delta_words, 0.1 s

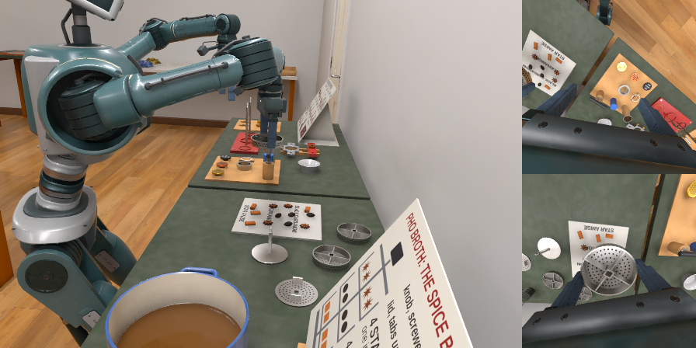R 31 305 1082, 0 100 0, -20 0 98, 89. L -101 221 1296, 0 100 0, -32 0 95, 110. Base. Camera 531, 2 36 93, 100 -4 0

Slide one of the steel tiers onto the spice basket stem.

R right 1 down 8 near 11 ccw 2 close 9 L right 0 tipaway 0 B500500501
